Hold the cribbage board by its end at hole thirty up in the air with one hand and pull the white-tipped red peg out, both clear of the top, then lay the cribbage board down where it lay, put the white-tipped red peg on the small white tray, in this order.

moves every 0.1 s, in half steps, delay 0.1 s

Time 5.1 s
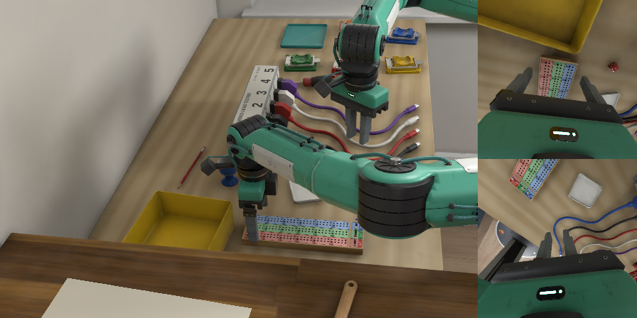C536 R547687514500600500430500571023e586635598 L492722493500600500521500598100e544645420

R496506463500466500500 L503522500
R497506466500470500500 L503512500
R498504474499478502500
R500502486499486502500
R502500494 L502498501
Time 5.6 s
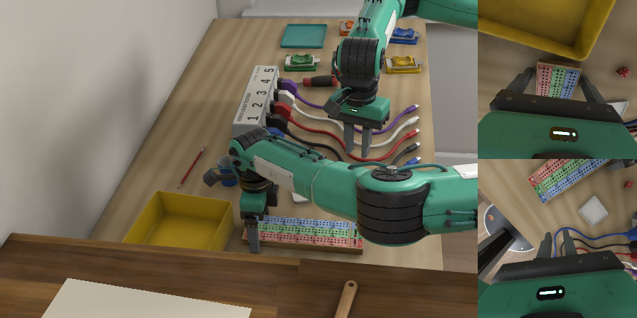C536 R546689505500600500414500551023e582637592 L492726493500600500521500598100e544647420

R501498498
hold
hold
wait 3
L501498498500498500488
L501498498500498500460
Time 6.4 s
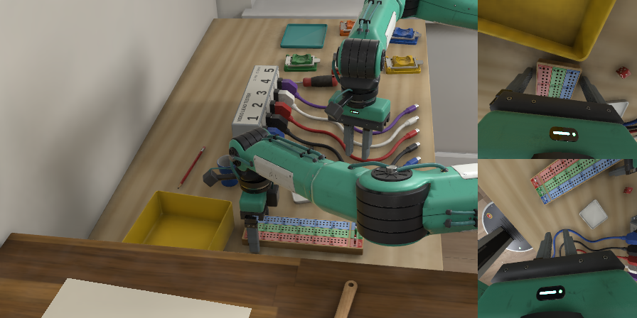C536 R546689505500600500413500550023e582637591 L491726493500600500521500598097e544647420

L503498500500500500460
L503498500500500500460
L502498501500500500490
R501498498500498500500 L502498501500500500490
R501500491500494500500 L502494501500500500490
R500504483500488500500 L503490500
